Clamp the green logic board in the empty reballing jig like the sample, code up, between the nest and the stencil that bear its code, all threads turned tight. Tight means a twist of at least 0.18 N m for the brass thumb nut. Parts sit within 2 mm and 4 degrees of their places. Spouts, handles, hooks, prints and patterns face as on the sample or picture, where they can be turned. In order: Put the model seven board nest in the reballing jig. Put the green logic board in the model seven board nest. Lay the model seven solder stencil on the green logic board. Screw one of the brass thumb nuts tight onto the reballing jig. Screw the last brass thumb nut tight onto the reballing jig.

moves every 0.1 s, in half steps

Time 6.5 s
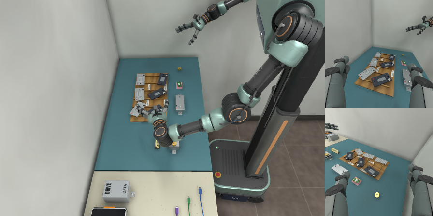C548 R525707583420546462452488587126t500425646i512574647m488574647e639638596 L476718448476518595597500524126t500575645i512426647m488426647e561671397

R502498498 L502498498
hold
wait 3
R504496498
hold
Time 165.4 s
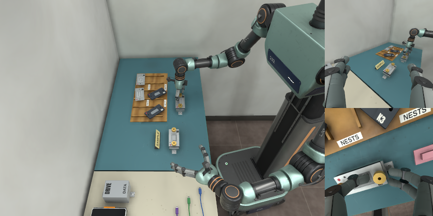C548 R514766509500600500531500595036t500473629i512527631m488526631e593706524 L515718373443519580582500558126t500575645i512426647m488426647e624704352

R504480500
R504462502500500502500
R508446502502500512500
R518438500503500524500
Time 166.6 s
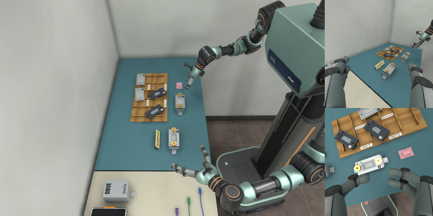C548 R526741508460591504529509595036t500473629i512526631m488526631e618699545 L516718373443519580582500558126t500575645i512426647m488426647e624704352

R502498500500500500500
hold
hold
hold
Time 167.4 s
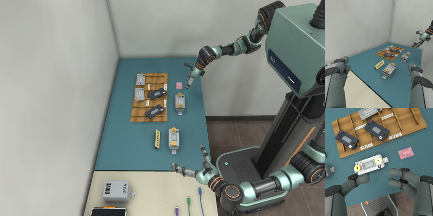C548 R526741508460591504529509595036t500473629i512526631m488526631e618699545 L515718373443519580582500558126t500575645i512426647m488426647e624704352

hold
hold
hold
hold
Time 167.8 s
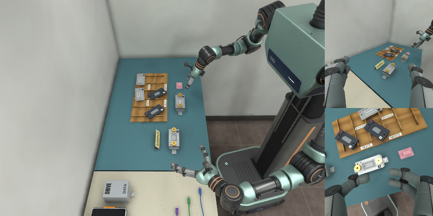C548 R526741508460591504529509595036t500473629i512526631m488526631e618699545 L515718373443519580582500558126t500575645i512426647m488426647e624704352

done
